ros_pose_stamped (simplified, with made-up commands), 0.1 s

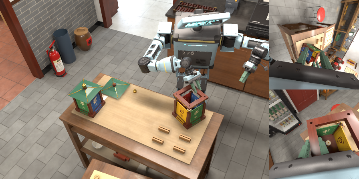R 508 39 249, 47 45 -76, 70 -72 1, 29. L 482 317 346, 57 -41 -71, 58 -41 71, 40. Base. Camera 1816 -20 1609, -67 -20 -72, -20 98 -9
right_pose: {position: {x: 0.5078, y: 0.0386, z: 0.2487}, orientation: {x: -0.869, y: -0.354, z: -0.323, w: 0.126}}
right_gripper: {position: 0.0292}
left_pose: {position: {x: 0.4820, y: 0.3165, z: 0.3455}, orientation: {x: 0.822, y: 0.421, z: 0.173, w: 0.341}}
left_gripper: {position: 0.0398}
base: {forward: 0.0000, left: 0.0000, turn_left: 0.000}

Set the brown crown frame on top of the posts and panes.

right_pose: {position: {x: 0.5074, y: 0.0405, z: 0.2375}, orientation: {x: -0.869, y: -0.351, z: -0.324, w: 0.126}}
right_gripper: {position: 0.0000}
left_pose: {position: {x: 0.4818, y: 0.3157, z: 0.3457}, orientation: {x: 0.823, y: 0.421, z: 0.173, w: 0.341}}
base: {forward: 0.0000, left: -0.0001, turn_left: 0.000}
